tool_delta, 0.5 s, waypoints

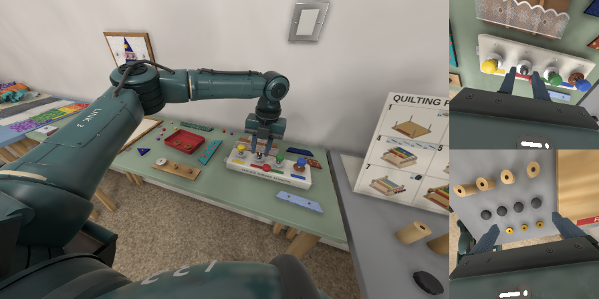R 545 264 14, 0 100 0, 94 0 -35, 110. L 120 324 386, 0 100 0, 94 0 -34, 33. Base. Head 21 40. Camera 406, 0 64 77, 100 0 0

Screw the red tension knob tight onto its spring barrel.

R500500500 L473529500500500500502 B500500500
